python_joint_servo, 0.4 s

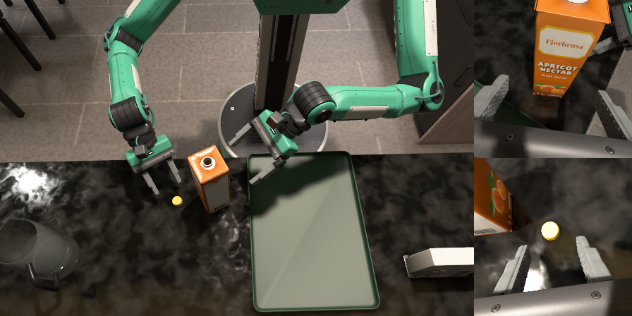R joints 10 46 -5 108 -122 71 -12, 597 -383 53, 53 31 -79, 49 -87 -1, 55. L joints 54 9 -60 99 -132 63 7, 589 -175 162, 33 -71 -63, -91 -42 0, 102. Torso joints 664. Camera 943 -196 867, -46 0 -89, 2 100 -1
right.servo_j([0.183, 0.807, -0.095, 1.884, -2.133, 1.246, -0.211])
right.gripper.move(0.055)
left.servo_j([0.935, 0.156, -1.049, 1.719, -2.299, 1.097, 0.123])
left.gripper.move(0.102)
torso.move(0.664)

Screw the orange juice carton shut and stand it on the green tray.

right.servo_j([0.238, 0.755, -0.162, 1.817, -2.179, 1.225, -0.221])
right.gripper.move(0.048)
left.servo_j([0.826, 0.082, -1.039, 1.603, -2.404, 0.762, 0.042])
left.gripper.move(0.093)
